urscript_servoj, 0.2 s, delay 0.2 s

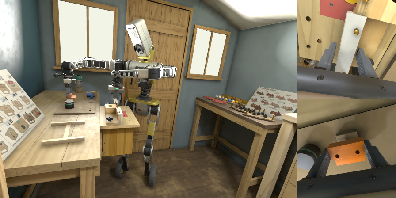R joints 80 90 -84 101 89 -86 71, 355 -483 962, 0 0 -100, -86 -51 0, 67. L joints 89 -13 -98 93 88 -82 136, 280 -142 937, 1 0 -100, 51 -86 0, 42. Torso joints 441. Base. Camera 1258 298 1251, -95 -18 -25, -21 97 10
servoj([1.3972, 1.5711, -1.4733, 1.7686, 1.5569, -1.4969, 1.2358]) # right
rq_move(100) # right
servoj([1.5536, -0.2214, -1.7157, 1.6209, 1.5382, -1.4342, 2.3793]) # left
rq_move(158) # left
set_torso([0.441])
set_base([0.000, 0.000, 0.0000])

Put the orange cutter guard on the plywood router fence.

servoj([1.4095, 1.4786, -1.4158, 1.9398, 1.5564, -1.5574, 1.4881]) # right
rq_move(123) # right
servoj([1.5655, -0.2195, -1.6985, 1.6258, 1.5499, -1.4481, 2.3803]) # left
